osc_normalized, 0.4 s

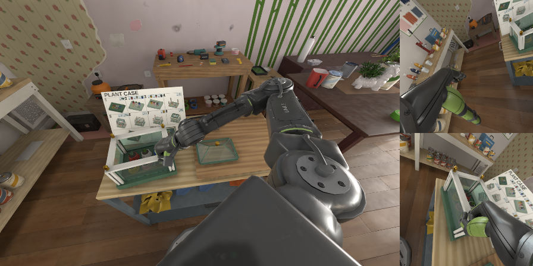R 386 -120 150, -1 7 -100, 89 45 2, 0, tips 35 65 102, 21 42 64, 5 40 63, -10 38 59, -22 37 55. L 276 426 344, 0 0 -100, -100 0 0, 96, tips 15 12 123, 21 -106 124, 4 -106 125, -13 -107 122, -28 -104 102. Base. Head -39 48. Camera 78 -47 629, 53 -42 -74, -63 -78 0

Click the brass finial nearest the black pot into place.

[0.060, 0.116, 0.275, -0.001, -0.003, -0.005, 1.00, 0.000, 0.000, 0.000, 0.000, 0.000, 0.000, 0.000, 0.005, -0.010, -0.001, -0.001, -0.002, 0.000, 0.000, 0.000, 0.011, -0.008, 0.000, 0.002, 0.003, 0.000, -1.00, 0.000, 0.000, 0.000, 0.000, 0.000, 0.000, 0.000, 0.000, 0.000, 0.000, 0.000, 0.000, 0.000, 0.000, 0.000, 0.000, 0.000, 0.000, 0.000, 0.000]
